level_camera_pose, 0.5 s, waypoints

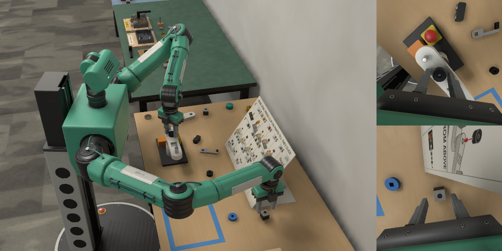R 291 1263 1155, 1 100 0, 94 -1 33, 51. L -86 1191 1545, 0 100 1, 81 1 -59, 38. Base. Camera 1325, 0 60 80, 100 1 0
R573816539501600500594499533051 L478798636500600501581501441038 B500500500

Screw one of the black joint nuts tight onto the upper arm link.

L478798636500600501583501444000
